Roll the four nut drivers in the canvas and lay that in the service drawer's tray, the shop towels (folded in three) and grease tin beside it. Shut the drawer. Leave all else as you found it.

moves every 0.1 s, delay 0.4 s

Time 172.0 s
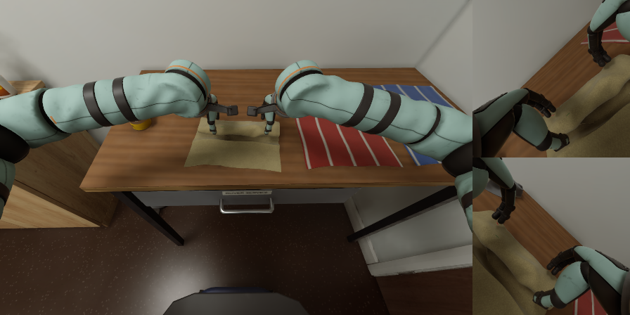C554 R521589342491600501500499600046t513510604i518569606m503569605e593554287 L485589342509600501500501400046t513490605i518431606m503431605e411548290 E500539

R500498504499500500500 L500498504499500500500t500504500
Lm500497500
hold
hold
R500498493t500501500m500499500 L499498495501500501500t500499500m500502500
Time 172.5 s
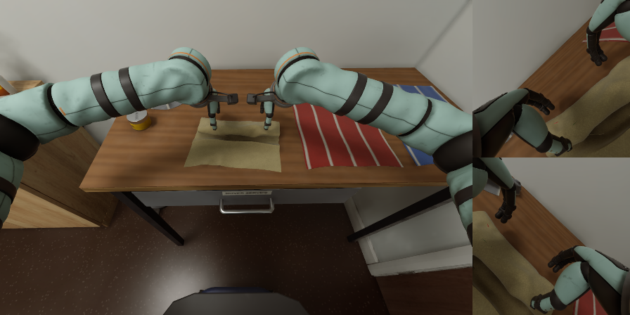C554 R521589346491600497500503600058t513504605i518574606m503575605e591554288 L485589346509600497500497400058t513496605i518426606m503425606e413548291 E500539

R500497487501500499500t500504500i500499500 L497497490t500497500i500501500m500501500
R500496480501500497500t500508500i500496500m500497500 L496496483501500502500t500492500i499504500m500502500
R499496475501500497500t500504500m500495500 L495496479502500503500t500496500i500504500m500504500
R499496474502500497500t500504500i500496500m500495500 L494496478502500503500t500496500i500504500m500505500
R500497474501500497500t500504500i500496500m500495500 L494497478t500496500i500504500m500505500
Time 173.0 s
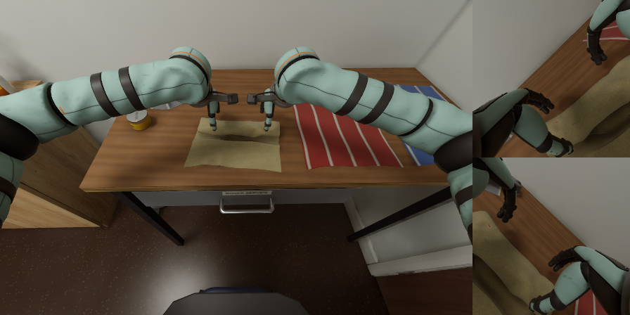C554 R521588343492600498500502600058t513504605i518575606m503575605e592554288 L485588344508600498500498400058t513496605i518425606m503425605e412547290 E500539

R500498476500501498500i500496500m500495500 L495499479500500502500i500504500m500505500
R499499478500501498500t500504500i500496500m500495500 L495501480500501502500t500496500i500504500m500505500
R499501479500501498500t500504500i500495500m500495500 L495502481500501502500t500496500i500505500m500505500
R499503479500501498500t500504500i500495500m500495500 L494503480500501502500i500505500m500506500
R499504480500501499500t500504500i500495500m500496500 L494503481500502502500t500496500i500505500m500505500
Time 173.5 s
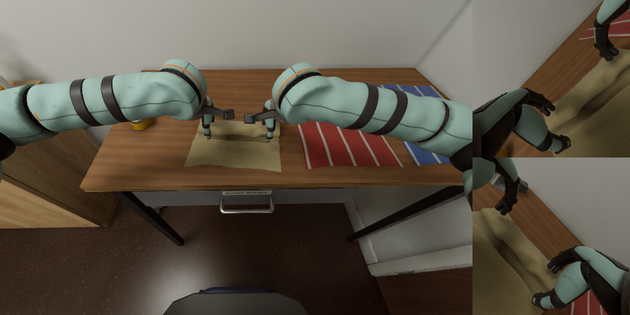C554 R521588330497600500500500600045t513511605i518569606m503568605e594551287 L482588333504600501500501400045t513489605i518431606m503431606e408545289 E500539

R499504481500501499500t500504500i500495500m500496500 L495504483t500496500i500505500m500504500
R500504485500501499500t500502500i500497500m500499500 L496504487500501501500t500500499i500502500m500501500
R500504490t500506499i500495499m500497499 L498504490t500495499i500504499m500503499
R500504494500501500500t499500500i500498500m500499500 L499505494t500498500i500501500m500501500
R500505495t500504499i500497499m500498499 L499505496i500503500m500501500
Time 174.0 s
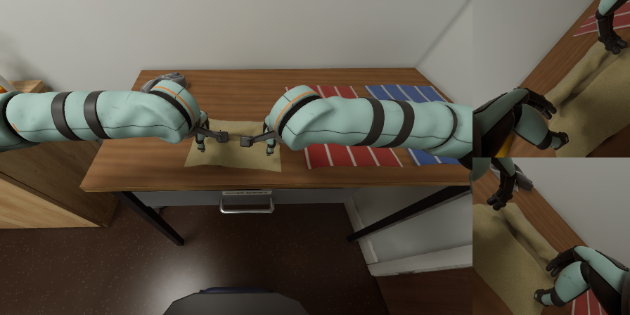C554 R520590320499600501502499600032t513517605i518562606m503561605e595549287 L479590323501600502497502400033t513484605i518438606m503439606e404544286 E500539

R500505496t500499500i500501500m500500501 L500505497t500495499i500504499m500502499
R500504498 L500504497t500499500i500499500m500501500
R500503498 L500503498i500498500
R500502498 L500502498m500499501
Rm500500499 Lm500499500
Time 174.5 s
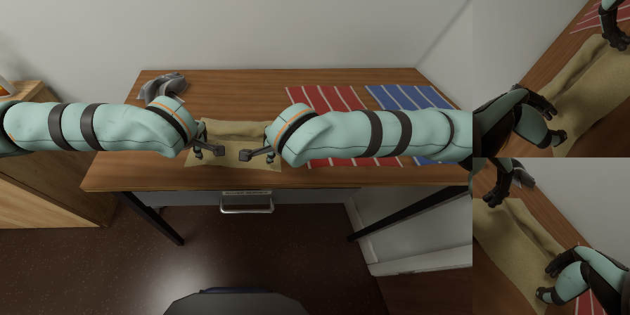C554 R520594316500600502504498600026t513520604i518558605m503559605e595550287 L478594320500600502497502400024t513479604i518443605m503441605e403546286 E500539

L500499499
R500499499
hold
hold
R500500499 L500500499
R500501499 L500501499
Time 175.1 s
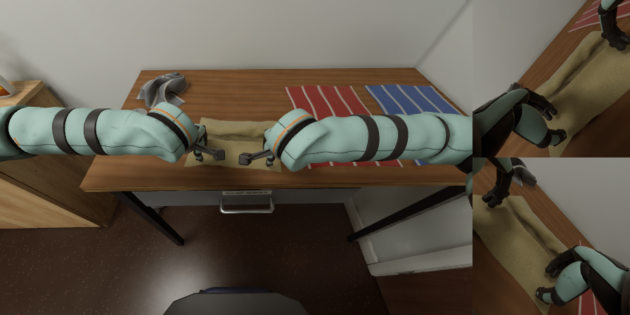C554 R520595316500600501503499600028t513519604i518559605m503559605e595551287 L478595320500600502497502400027t513480604i518441605m503441605e402547286 E500539

R500503499 L500503500
R500504500 L500504500
R500504500 L500504499
R500503499 L500502499
L500500499
hold
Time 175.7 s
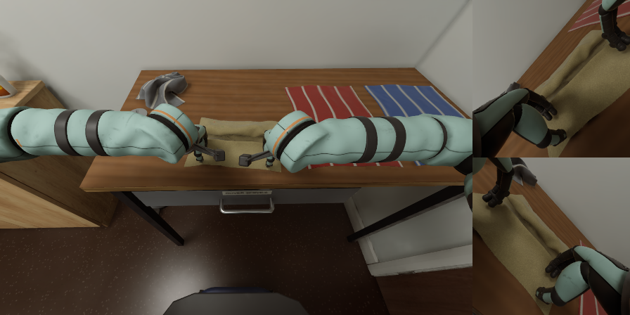C554 R520597316500600501503499600028t513519604i518559605m503559605e595553287 L478597320500600501497501400027t513480604i518441605m503441605e402548286 E500539

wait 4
Rt500500501
R500499499 L500499499
R500500499 L500500499
R500501499 L500502499
L500503499
Rt500501500i500499500m500498500 Lt500499500i500501500
R500502500 L500502500t500494499i500504499m500502499
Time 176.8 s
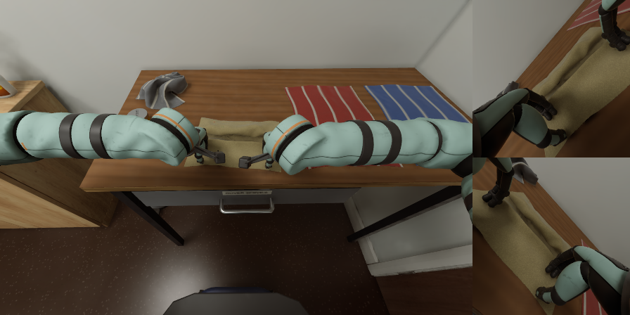C554 R520598317500600501503499600027t513520605i518559605m503559605e595554287 L478598320500600502497502400027t513480604i518441605m503441605e402549286 E500539

Lt501489498i500507498m500504499
Lt501487497i500508498m500504499
Rt500502499m500501500 Lm500504500
Rt500506499i500498500m500499500 Lt501494499i500504500m500503500
R500501499t500501500i500501500m500501500 Lt500498500
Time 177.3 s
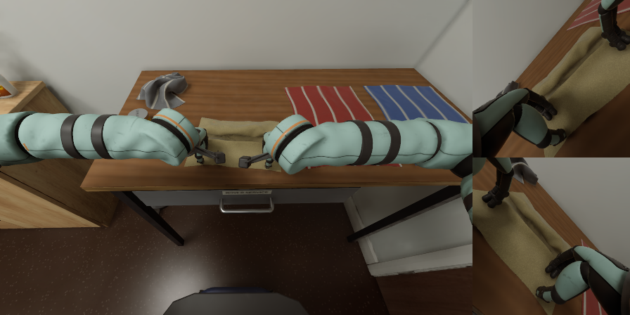C554 R520598317500600501503499600025t513520605i518558605m503558605e595554287 L478598321500600501497501400023t513478604i518443605m503441605e403550286 E500539

Rt501505499i500498500m500499500 L500501499t500502501i500500501
Rt501509498i500495499m500497499 Lt499503502
Rt501512497i500492498m500496499 Lt499504502i500498501m500500501
Rt500499501i500499501m500498501 L500502498
R500501499t500498501i500500501m500500501 Lt499505501i500497501m500499501
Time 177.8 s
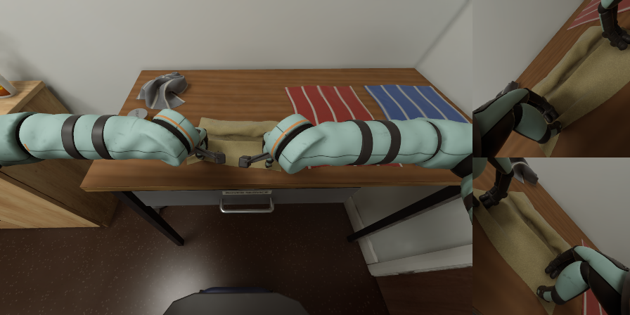C554 R520598317500600501503499600023t512522604i518558605m503558605e595554287 L478599321500600502497502400005t514467602i518451604m503447604e403550286 E500539

Rt500502500i500497500m500499500 Lt499508502i500495501m500498501
Rt500505499i500496499m500498499 L500502499t499509502
Rt500504499 Lt499507502i500497501m500500501
Rt500502500m500498500 Lt500507502i500498501m500500501
R500502500t500504499i500497499m500498500 Lt500505502m500499501
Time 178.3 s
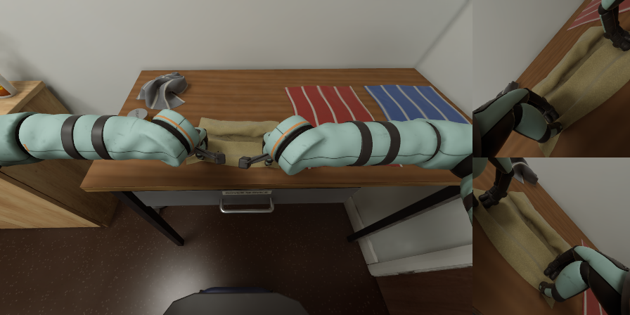C554 R520598317500600502503498600012t513529603i518552605m504555605e595554287 L478598321500600502497502400008t513469603i518449604m503446604e403550286 E500539

Rt500506498i500496499m500498500 Lt500498500i500501500m500501500
Rt500504499i500497499m500498500 Lt501493498i500504499m500502499
R500501499t500501500i500499500 Lt501491497i500506498m500503499
Rt500504499i500497499m500498500 L500502499t501490497i500506498m500503499
hold
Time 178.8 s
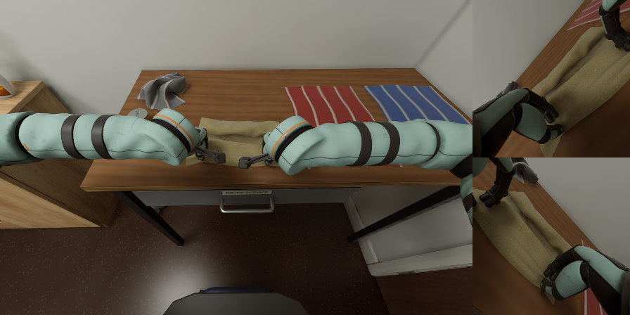C554 R520599317500600502503498600003t513534602i518548604m504551604e595554287 L478598321500600502497502400011t513471604i518447605m503447605e403550286 E500539

Rt501506498i499496499m500498500 Lm500502500
R500502499 L500502499i500503499
Lt500495498i500504499m500502500
Rt501506498i500495499m500498500
R500501499 L500503499
hold
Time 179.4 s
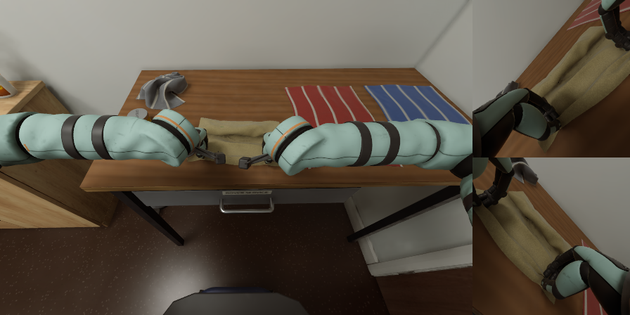C554 R520598317500600502503498600001t513535602i517547604m504549604e595554287 L478599321500600502497502400000t514463602i518452603m504450604e403550286 E500539

R500502499t501507498i500495498m500498499
L500502499
hold
Lm500502500
hold
L500503499
hold
Lt500494498
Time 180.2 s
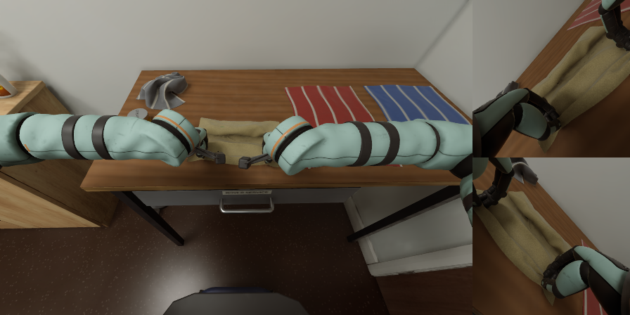C554 R520598317500600502504498600000t513535602i518547604m503548604e595554287 L478599321500600502497502400000t514464602i518452604m504451604e403550286 E500539

L500502499i499504499
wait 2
Li500505499
R500500499 L500501499
R500498500499500500500 L500499500499500500500
R500494501 L500495500498500499500m500501500
R500490501498500501500 L500490500t500493498
R500487501498500501500i499494498m500499500 L500487501498501499500i500505498m500501500
R500486503498500501500 L501487503498501499500i500506498
R501486505497500502500 L501487505497500498500m500502500
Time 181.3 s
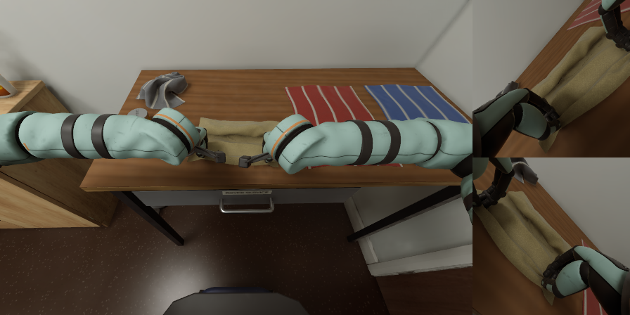C554 R520597317499600501504499600000t513536602i518547604m504547603e595553287 L478597321501600500497500400000t513463602i518452604m504453604e402549285 E500539

R502487507497500502500t501507498m500499500 L500488507496499498500t501493498
R501487509496500502500 L500488508496500499500t501493497
R501487510496500501500 L501489509496500499500i499507498m500502499
R501487511496500501500t501507497i500493498m500499500 L501489510496500499500t501492497
R501488513495500502500t501508497 L501489511495500499500
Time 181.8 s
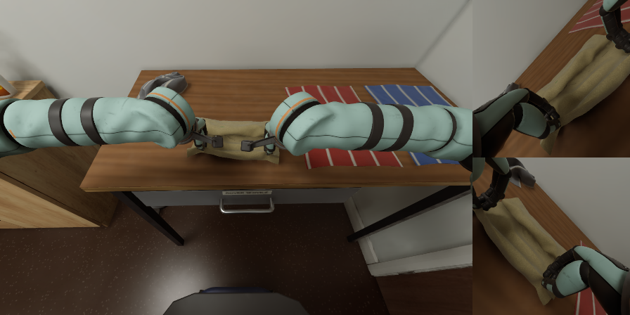C554 R521591320497600496503504600000t513536602i517547604m503546603e596549287 L478592323504600495497495400000t513463603i518452605m503454604e402545286 E500539

R502488515495500502500i500492498m500498500 L501489513495500499500
R502489517495500501500i500492497 L501490515495500499500i500508497
R501491517494500501500 L501492516494500499500
R501493518494500501500t502506498m500498499 L501494516494500500500
R502495518494500500500t501493503i500502501m500501501 L502495515494500500500
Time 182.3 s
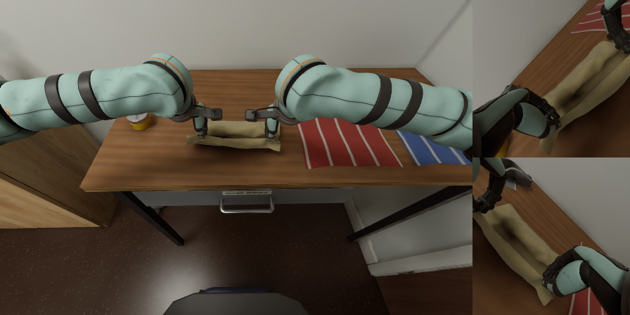C554 R521585327494599486503514599000t512538602i518547605m503545604e595546287 L479586329505599486496486401000t513463603i518452605m503454604e404542287 E500539

R502497511496500500500t501497502i500498501m500497501 L501497510496499499500
R501499503t501499502
Rt500501501m500498500
Rt501505498i499496498m500499499
Rt501511496i499492497m500497498
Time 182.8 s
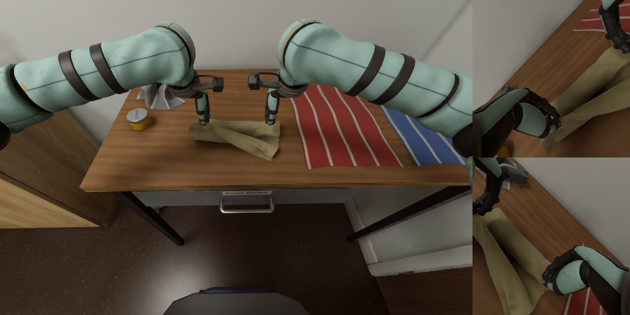C554 R522582335493597475503525597000t512535604i518546605m503545605e591545289 L479584337506597475496475403000t513462603i519453605m503454604e410541289 E500539

Rt501506498i499495499m500498500
R500498498501500500500t501503499i500498499m500499500 L500499501499500500500
R500498497503500500500t501498500i500501499m500502500 L500498502
R500497495505500500500t501492500i500508500m500508500 L501498503498500500500
R500497493507500500500t501498500i500503500m500503500 L501498505498500500500
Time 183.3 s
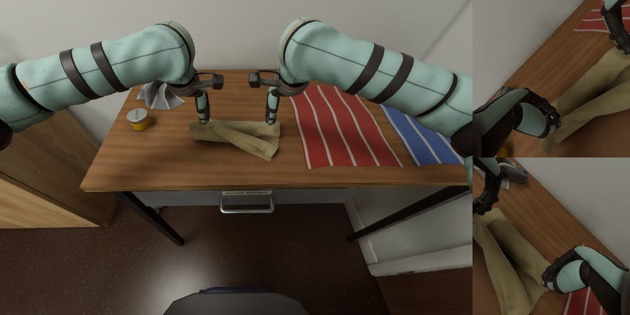C554 R522582336493597476503525597000t512537604i518543606m503542605e591545289 L479584337507597475497476403000t513462603i519453605m503454604e410542289 E500539

R499497492508500500500t501494500i500507499m500506500 L501498507497500500500
R499497491509501500500t500498500i500503499m500502500 L500498507497500500500
R499498491509501500500t500492500i500508499m500508500 L500498507497500501500
R499499492508500500500t500497500i500503500m500503500 L501499507497500501500
R499499492508500500500t500493500i500507500m500507500 L501499506498500500500
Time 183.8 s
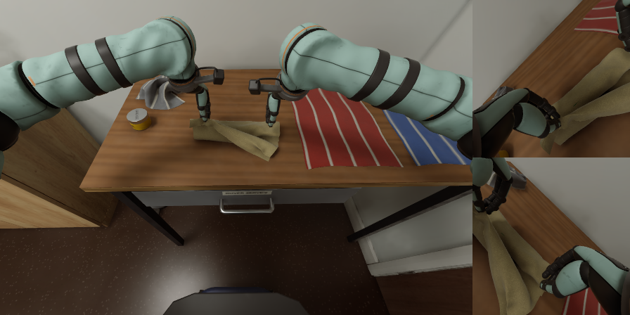C554 R522581334493599486503514599003t513532604i518547606m503547605e593545288 L480583340507595471497471404000t513462603i519453605m503454604e412542291 E500539

R499500491508501499500t500497500i500503500m500503500 L501499506498500500500
R498501490508502499500t500492500i500508500m500508500 L500500506498500500500
R498501490508502499500t500497500i500503500m500502500 L500501506498500500500
R498502490507502500500t500492500i500507500m500507500 L500501505497500500500
R498502491507503500500t500497500i500502500m500502500 L500501505497500500500
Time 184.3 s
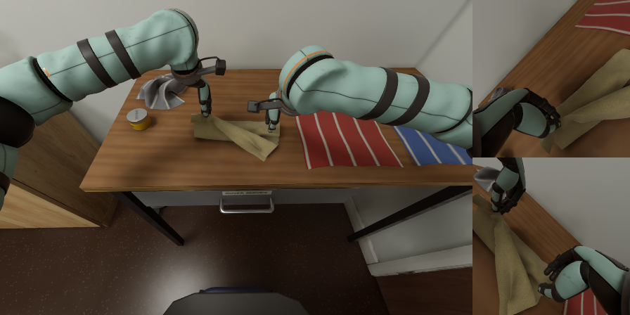C554 R521582329494600504505496600019t513524604i518555605m503556605e596546286 L480583345506594465497465406000t513462603i519453605m503454604e417542292 E500539

R498502491507503499500t500492500i500507500m500507500 L501501505498500500500
R498502492506502499500t500497500i500502500m500502500 L501501504499500500500
R498502494504501500500t500493500i500507500m500507500 L500500502499500500500
R499500496503501500500t500492500i500508500m500508500 L500500501
R500499497
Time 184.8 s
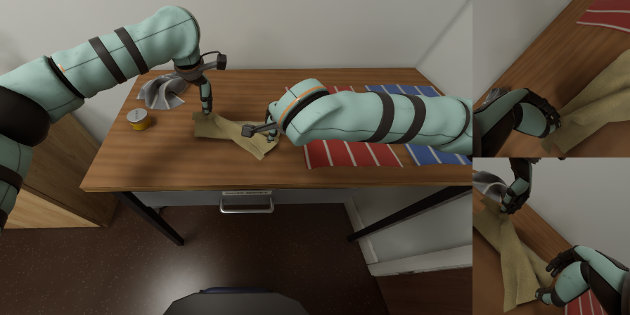C554 R521583326495598517509484598033t513517604i518562605m503562605e595547287 L480585348506592460497461408000t513462603i519453605m503454604e421542294 E500539

hold
hold
hold
R498500499498500500500t500501500i500499500m500499500
R497502499497501499500t500504500i500496500m500497500
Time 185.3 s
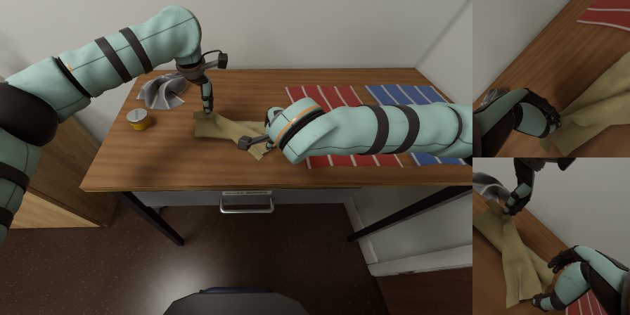C554 R520584324495598522510479597052t512507604i518572605m503572605e595548287 L480585349506591459497460409000t514462603i519453605m503454604e422543294 E500539

R496504500495502498500i500498500m500499500
R494506500493502498500t501508500i500495500m500498500
R494508500492501498500t500505500i500495500m500496500
R494509500492501498500t500504500i500495500m500495500
R495508499494502499500t500504500i500495500m500495500
R497507499496501499500m500495500
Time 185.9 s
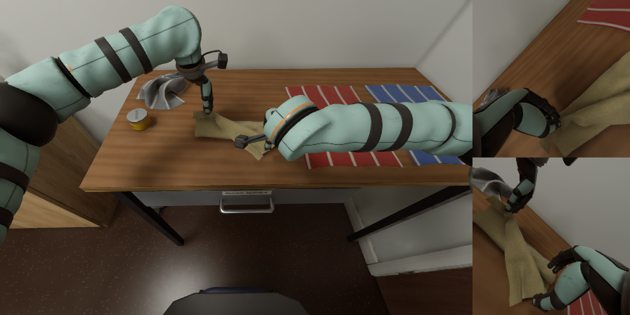C554 R519586325497599515512485598047t513510604i518569605m503570605e591547289 L480585349506591460497460409000t514462603i519453605m503454604e422543294 E500539

R498507499497500499500t500501500i500500501m501500500
R499508499t500505500i500497500m500499500
R500508499499500500500t500499500i500499500
R500507499t500504499i500496499m500497500
R499507500t500499500i499500500m500498500
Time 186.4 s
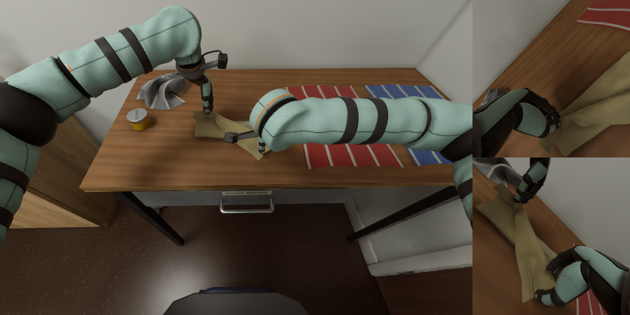C554 R517592324500600504514496599034t513517604i518562605m503563605e587549290 L480585349506591460497460409000t514462603i519453605m503454604e422543294 E500539

R499506499t500502500i500499500m501500500
R500504499499500501500t500498500i500501500m500499500
R500502499t500499500
Ri500501500
hold
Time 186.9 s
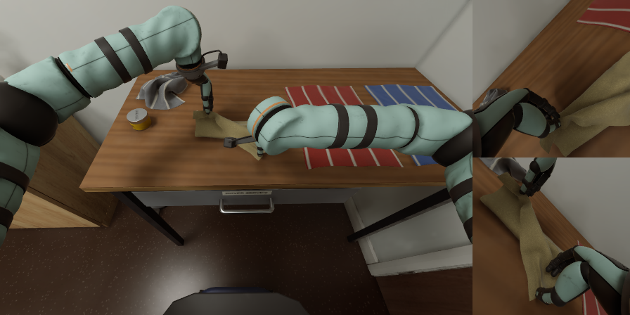C554 R516597325501600502514498599030t513519604i517560605m503562605e587552290 L480585349506591460497460409000t514462603i519453605m503454604e422543294 E500539

hold
R500499499
R500500499
R500501499
R500501499
Rt500502500i500499500
R500501499t500508499i500495499m500498499
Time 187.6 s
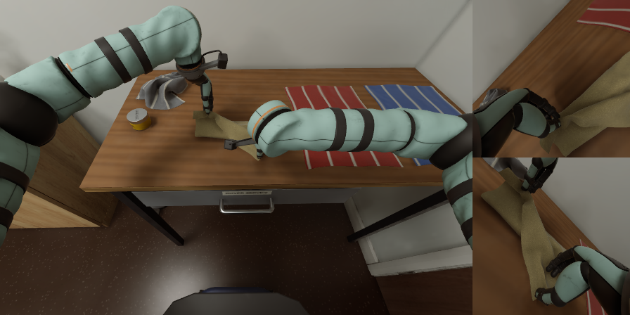C554 R516598325500600501514499599031t513518604i518561605m503561605e587553290 L480585349506591460497460409000t514462603i519453605m503454604e422543294 E500539

Rt501514497i500491498m500496499
Rt501516497i500491498m500495499
Rt501512497i500493498m500495499
Ri500495500m500496500
R500500498t500501500i500498500
R500501498t500497502i500501501m500499501
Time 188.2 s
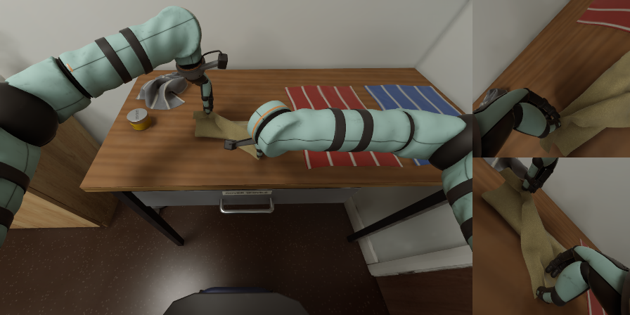C554 R516598325500600501514499599018t513526603i518555604m503558604e587553290 L480585349506591460497460409000t514462603i519453605m503454604e422543294 E500539

Rt499495502i500502501
Rt499495502i500503501
Rt499495501i500503501
R500501499t499493502i500504501m500501501
Rt499493502i500504501
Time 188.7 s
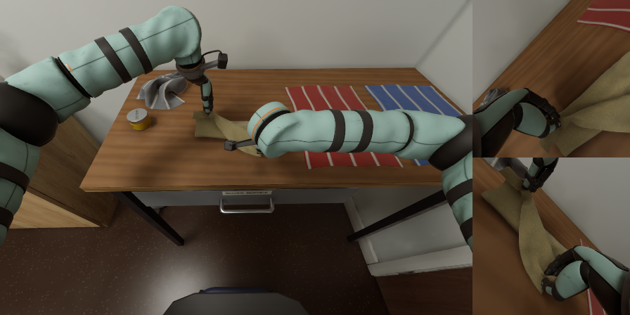C554 R516599325500600501514499599006t514533602i518550603m503554603e587553290 L480585349506591460497460409000t514462603i519453605m503454604e422543294 E500539

Rt499493502i500504501
Rt500495502i500504501m500502501
R501501499t500502500i500499500m500500501
Rt501508498i500495499m500498500
R500501499t501511496i500492498m500496499
Rt501510497i500493498
Ri500495499m500497500
hold
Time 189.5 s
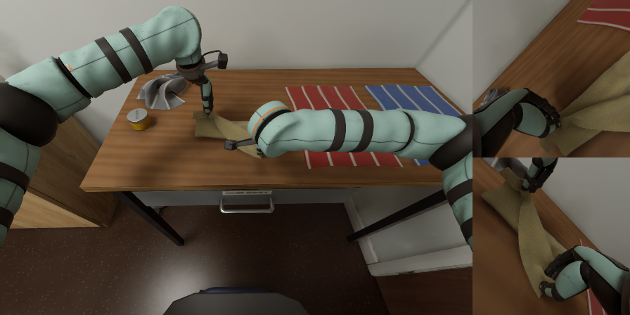C554 R516598325500600501514499599009t513531603i517552604m503554604e588553290 L480585349506591460497460409000t514462603i519453605m503454604e423543294 E500539

Rt500506498i500495499m500498500
Rm500498500
R500501498i499494498m500497499
Rt500507497
hold
hold
Ri500493498
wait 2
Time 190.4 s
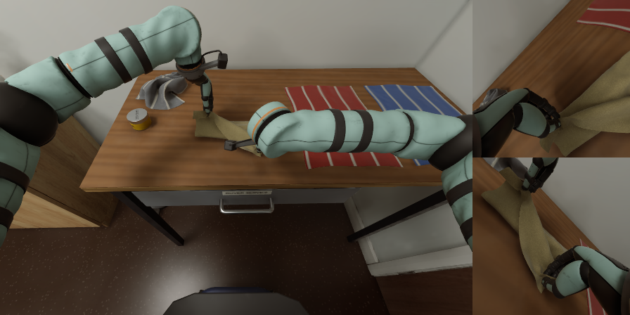C554 R516598325500600501514499599000t514537602i517548604m503548603e587553290 L480585349506591460497460409000t514462603i519453605m503454604e422543294 E500539

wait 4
R501499499
R502497500
R502493500499500500500t501508498m500498500
R503489501t501508497
R504488501499499501500
R504488502498499501500t501509496i500492497m500497499
R505487503497499501500
R506487505496499501500 L501499499
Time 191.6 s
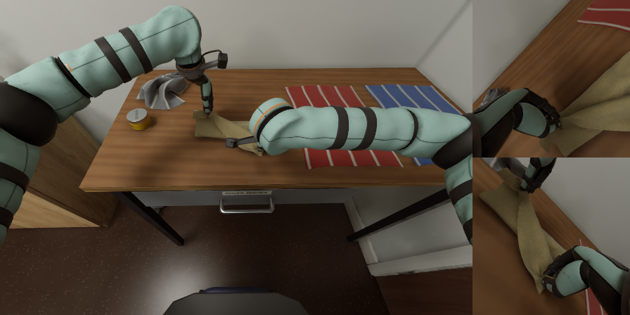C554 R517595325499600500513500599000t514537602i517548604m503548604e588552290 L480585349506591460497460409000t514462603i519453605m503454604e422543294 E500539

R507486507495499501500
R507486508495498502500
R507487508495498502500t500509497
R507489509494499501500
R506491511494499501500
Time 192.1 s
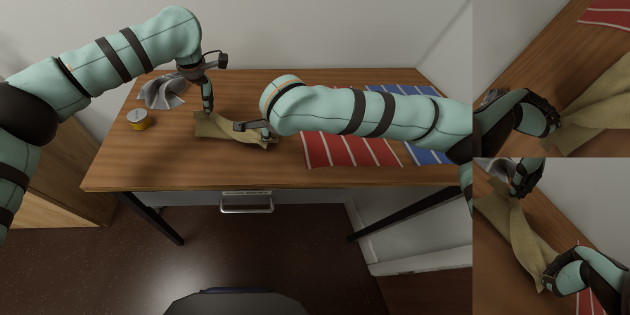C554 R520590328498600494511507599000t514537602i518548604m503548604e591548289 L481585349506591460497460409000t514462603i519453605m503454604e423543294 E500539

R505493512494498501500t500509496i499491497m501497499
R505494513493498501500
R505495514493499501500
R504496514494499501500
R503496514494499501500
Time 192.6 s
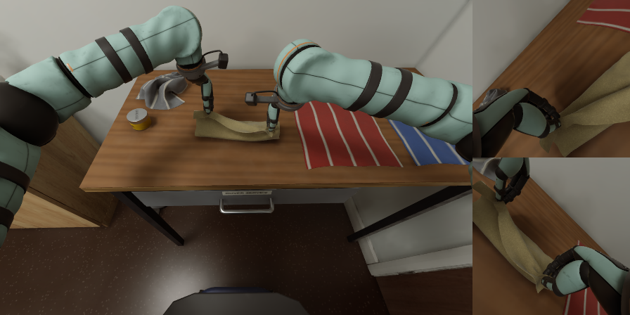C554 R524585334495598482508518598000t514537602i518549604m503548604e592546288 L481585349506591460497460409000t514462603i519453605m503454604e423543294 E500539

R502498513494499501500
R502501513495499501500 L499499500499500500500
R502503513495500501500 L500500501
R502503513495500501500 L500500502
R501503512496500501500 L500500502499500500500
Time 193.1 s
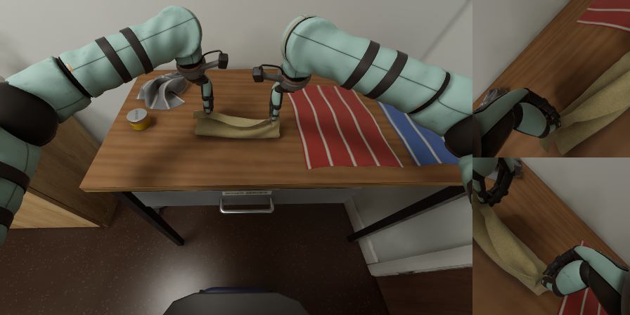C554 R526584342494595469505532595000t514537602i518548605m504548604e588546290 L481585349506591460497460409000t514462603i519453605m503454604e423543294 E500539

R501504511497500501500 L500500503
R501504510497500500500 L501501503499500500500
R501503508497500500500 L501502504499500500500
R501503507498500500500 L500502506498500500500
R500504507498500500500 L500503507
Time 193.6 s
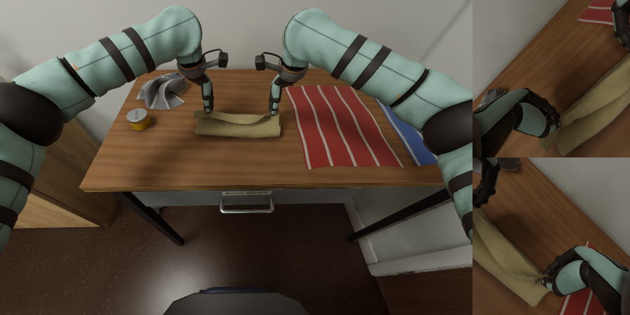C554 R526586349492591460504540591000t514537602i518548605m504548604e582547292 L481586351506590458497458409000t514462603i519453605m503454604e425543294 E500539

R500503506498500500500 L501503506499500501500
R500502505498500500500 L501503505498500501500
R500501503 L500501503
R500501501 L500500502
L500499500500500500500
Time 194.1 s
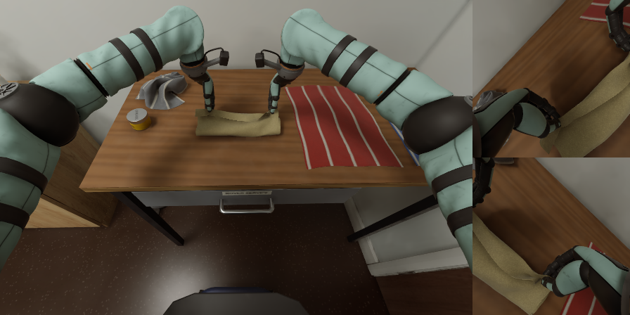C554 R527589354492589454503546589000t514537602i518548605m504547604e576548294 L481589355505589454497454411000t514462603i519453605m503454604e431544295 E500539

R500499499500500500500
R500498499
hold
hold
R500499500 L500499500
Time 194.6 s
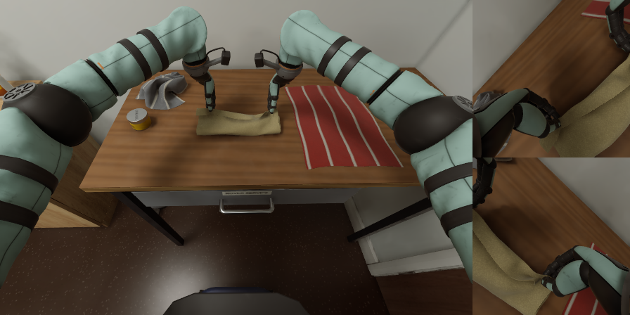C554 R527590355492588454503547588000t514537602i518548605m504547604e574549294 L481589356505588453497453412000t514462603i519453605m503454604e434545296 E500539

R500499501 L500499501501500500500
R501499503501499499500 L499500502
R501500505502499499500 L499500504502499500500
R500500506502499499500 L500501505502499501500
R500500506502499499500 L500501505502500501500
R501500505503499500500 L500501505503500500500
